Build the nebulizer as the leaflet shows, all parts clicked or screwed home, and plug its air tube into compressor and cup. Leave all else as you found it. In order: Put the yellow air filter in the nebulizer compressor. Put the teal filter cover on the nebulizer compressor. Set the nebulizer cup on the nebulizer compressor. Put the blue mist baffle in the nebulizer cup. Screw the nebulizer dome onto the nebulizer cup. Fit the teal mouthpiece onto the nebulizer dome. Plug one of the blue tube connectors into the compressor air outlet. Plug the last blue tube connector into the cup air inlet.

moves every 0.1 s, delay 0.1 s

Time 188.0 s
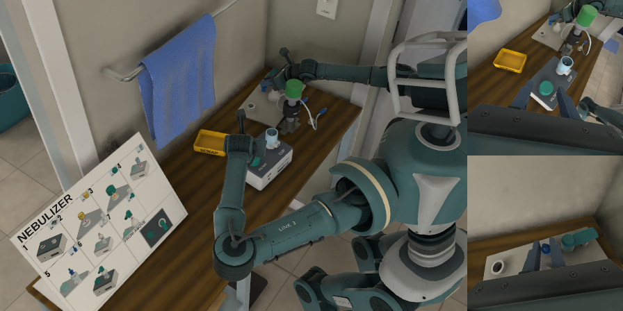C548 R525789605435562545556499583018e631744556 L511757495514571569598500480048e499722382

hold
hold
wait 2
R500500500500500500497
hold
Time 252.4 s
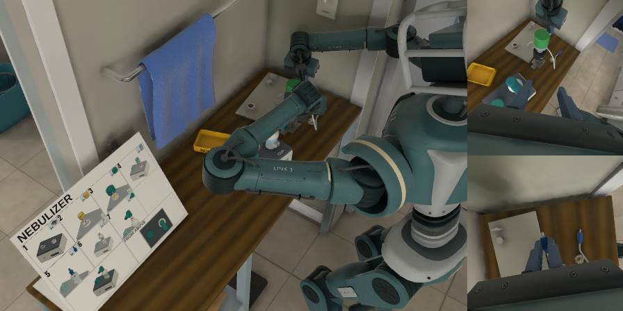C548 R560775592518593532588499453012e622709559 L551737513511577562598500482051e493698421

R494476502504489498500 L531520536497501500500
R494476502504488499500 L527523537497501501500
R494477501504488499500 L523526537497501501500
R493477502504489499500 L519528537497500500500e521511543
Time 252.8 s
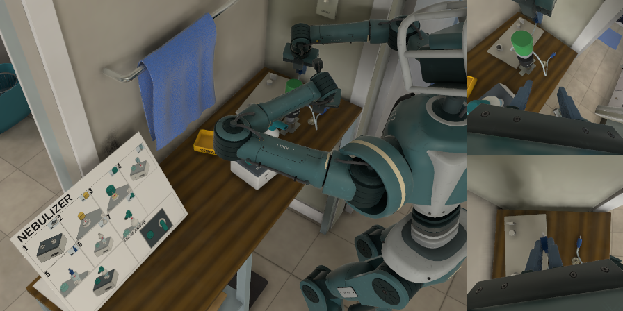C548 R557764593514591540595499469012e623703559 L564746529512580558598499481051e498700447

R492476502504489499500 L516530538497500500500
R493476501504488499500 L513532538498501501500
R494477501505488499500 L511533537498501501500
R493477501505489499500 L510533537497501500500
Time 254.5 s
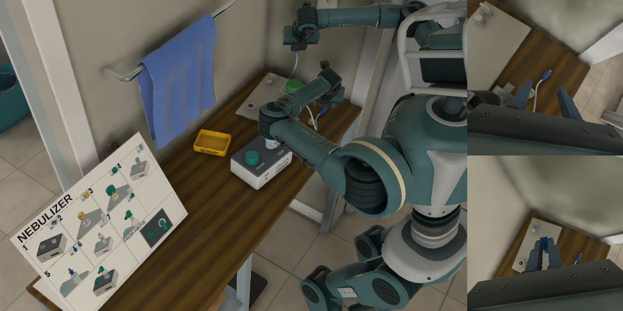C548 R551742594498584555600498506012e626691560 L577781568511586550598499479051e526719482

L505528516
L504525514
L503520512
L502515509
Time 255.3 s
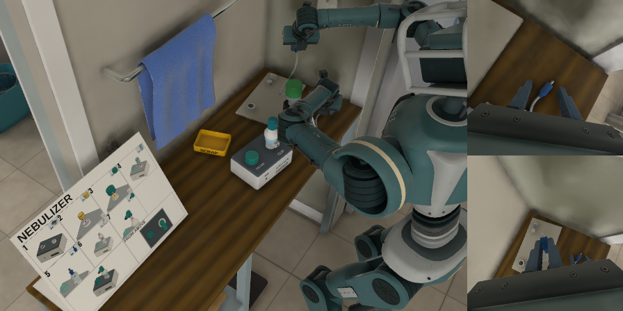C548 R550742594498584555600498505012e626691560 L580797577512586549598499478051e539729486

L499500500500500500460
L500500500500500500460
L500500500500500500460
L500500500500500500468
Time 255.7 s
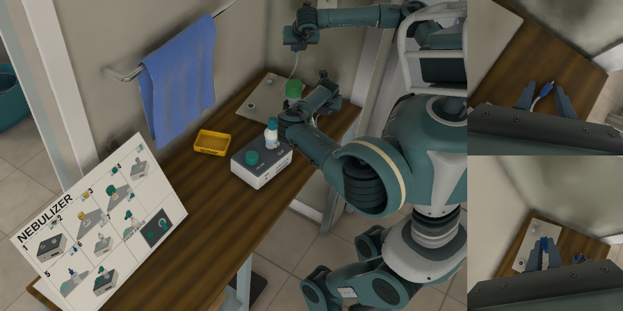C548 R551742594498584555600498505012e626691560 L580797577512586549598499478039e539729486

hold
hold
hold
hold
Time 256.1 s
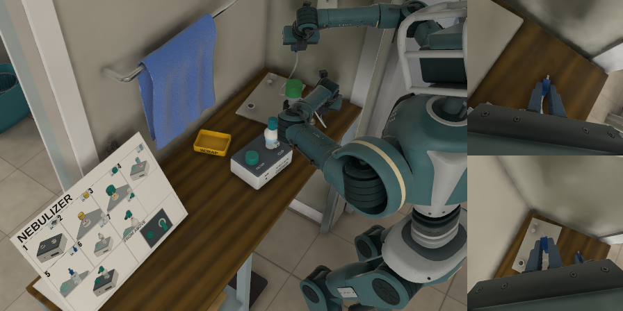C548 R551742594498584555600498505012e626691560 L580797577512586549598499478013e539729486

hold
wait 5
R500496499e500494499 L500496499
R500488499501500500500 L500488497
R499477499503500500500 L499476493
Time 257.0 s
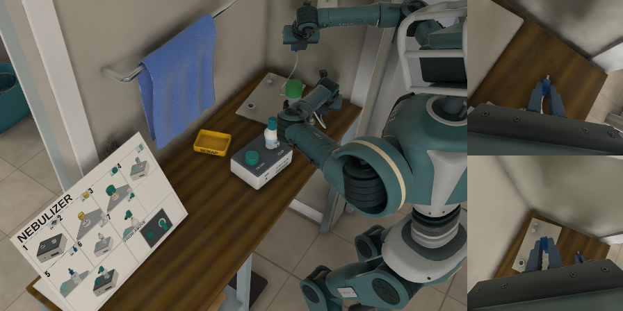C548 R550741594498584555600498505012e626690559 L580795577512586549598499478012e538728486

R498468498504500500500 L498465487500499500500e479476496
R499461496505500500500 L496461479500497500500
R503458493506499500500 L496463469500495500500
R508461487506497500500 L495466462500494500500
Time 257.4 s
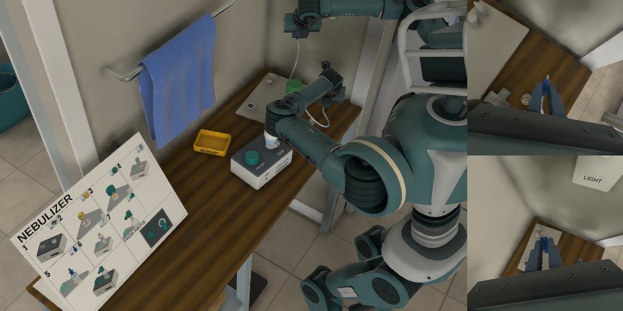C548 R550729593498580559600498505012e626683558 L579783571511586550598499480012e530719484

R514470480505493500500 L494468459499493500500
R519482474503490500500 L493471458499493500500
R524493470501488500500 L491475456499493500500
R526503468500486500500 L487480455498493500500
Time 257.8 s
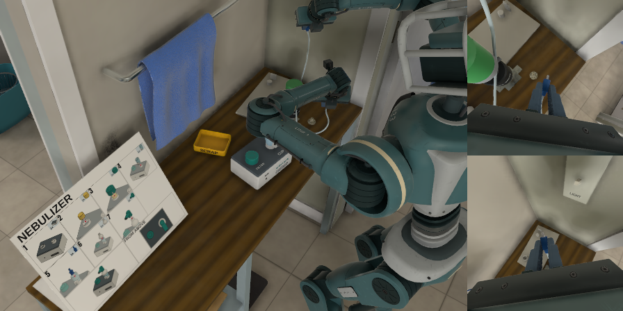C548 R557715584490576565598498517012e635675558 L576767551505586551600499491012e518711476

R527513468498486499500 L483484453497492500500
R527522470495487498500 L482487454497493501500
R526529472493487497500e530510507 L481491455497493501500
R526533474492488497500e528512506 L483494462497494500500e484491475
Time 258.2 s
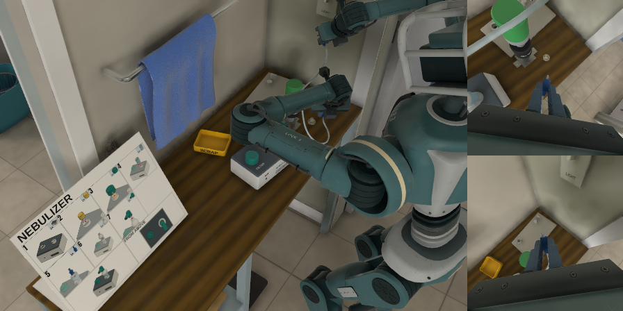C548 R569721570478578558593498537012e650677563 L569760531499587549600500502012e507706465

R525534476492489496500e525514506 L488496472497496500500
R524534478492489496500 L493498484498498500500
R522533479493489496500 L497499494
R518526483494491496500 L499500499
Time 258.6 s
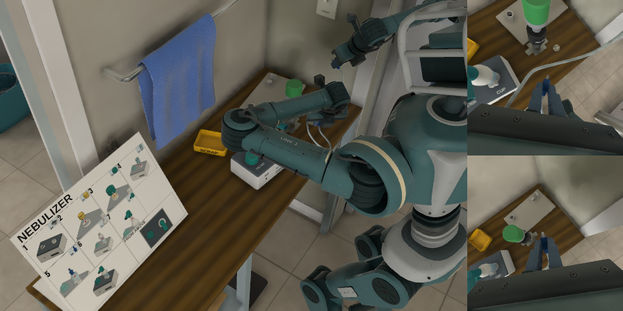C548 R580736560474585545585499553012e662682565 L564758520497589546600500507012e502703457

R513519488496494497500
R508512492497496498500
R504505497
hold
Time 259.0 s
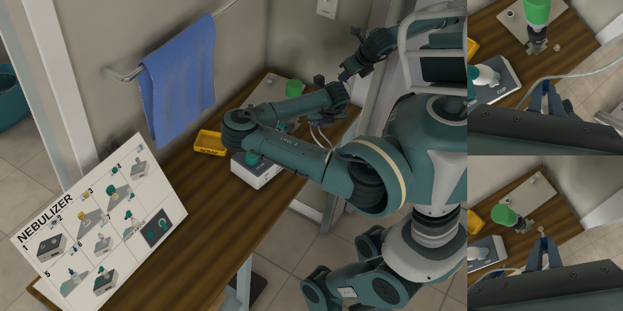C548 R584743555473589538580498560012e667687566 L564758520497589546600500507012e502703456

hold
hold
R500502501 L501499499499502500500
R502505502 L502498497498505500500
R503507503 L504496496496509500500
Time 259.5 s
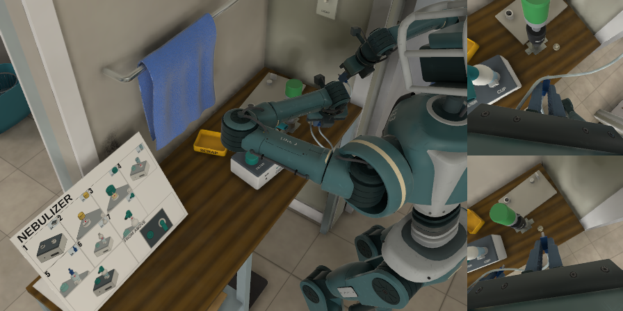C548 R585744555474589537580498560012e667688566 L564758520498589545600500505012e502703456

R502508503499500499500 L506495494495512500500
R503510504 L506494493494514500500
R504513505 L506494492493515500500
R505515506499500500500 L506494492493515501500
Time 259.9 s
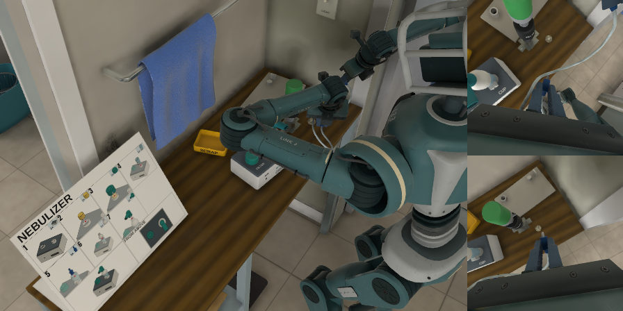C548 R586748557474589537580498560012e669690567 L567756517505593538599500486012e501701455

R506516506 L506494492494515501500
R505516507499500499500 L505494492494515501500
R505516506e505504500 L505494492494515502500
R505516506499500499500 L505493492494515503500
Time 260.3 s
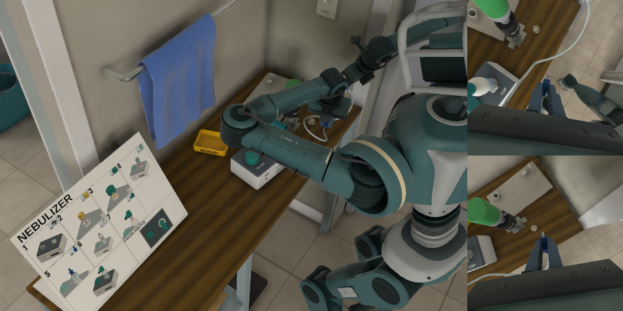C548 R589755559475590535580498560012e671694567 L569753514511596527593500464012e502699455

R506515506 L505493492494515503500
R505515506499500499500 L505494492494516503500
R505514506498500499500 L504494492494515503500e506490507
R503511505 L504494493495514504500e505491507
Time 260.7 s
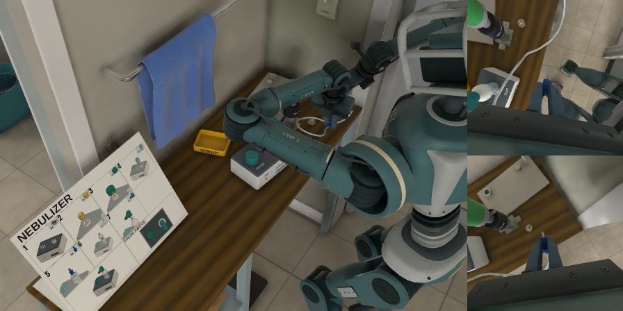C548 R591762562477591534580498560012e674696567 L571751510511598515582500443012e503696458

R503508503 L504495493496513504500e505494507
R502507502 L503496495497510503500
R502506502 L501497497498506502500
L501498498498503501500
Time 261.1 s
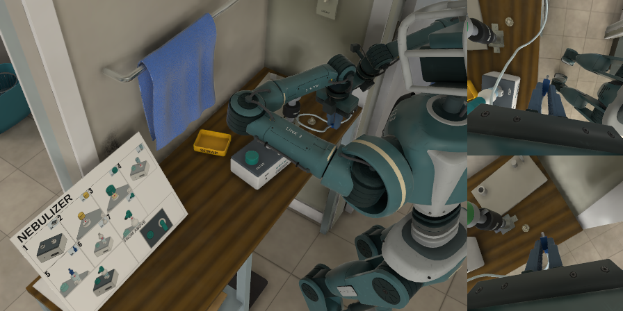C548 R592765563477591533580499560012e675698567 L572748508508599508571500430012e506693461

R501501501
L500500500
hold
B499501501
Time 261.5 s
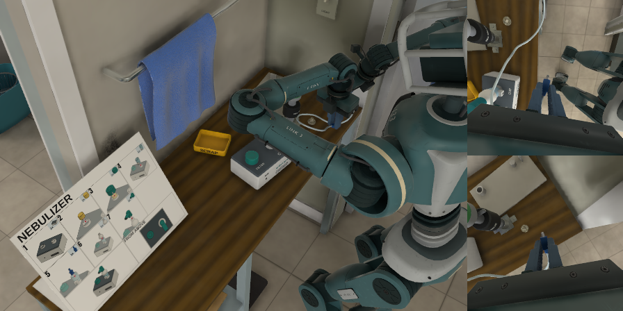C548 R592766564477591533580499560012e676698567 L573748507508599507570499429012e506693462

B496505510
B489513525
R499499498 L499500499501500500500 B482520541
B477525550
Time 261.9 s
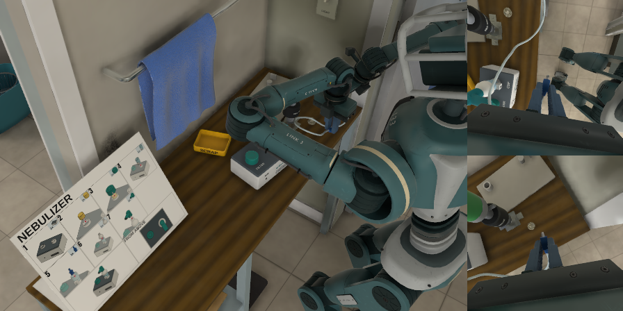C548 R586766558475592531577499564012e671698565 L569748500507600507574499432012e505693454

B477526551
B480523544
B486515532
B494506515
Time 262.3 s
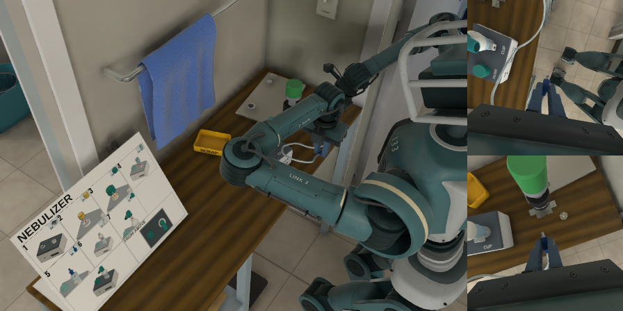C548 R568766536471591528567498575012e650698557 L559748477506599509583500444012e503693423

R501501502499500500500
hold
L500500500
hold
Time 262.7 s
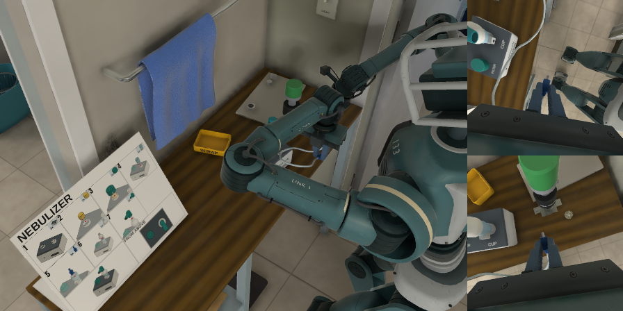C548 R567766535471592527566499575012e647698555 L559748476506599509583500445012e503693417

hold
hold
hold
R498501494 L492501498501499499500
R495503488 L483502496502499499500
